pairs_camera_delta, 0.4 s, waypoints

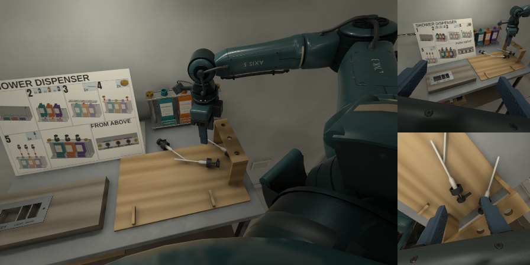R 26 1 566, 8 73 68, 31 -67 68, 53. L -402 177 7, 16 -42 90, 96 28 -4, 110. Base. Head -40 44. Camera 537, 0 -72 -69

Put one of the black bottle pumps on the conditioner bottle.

R: position x=-2 y=+64 z=+33 rotation rx=-3.1 ry=-1.0 rz=-12.8 | L: position x=+0 y=+0 z=+0 | base forward=+0 left=+0 turn_left=+0.0
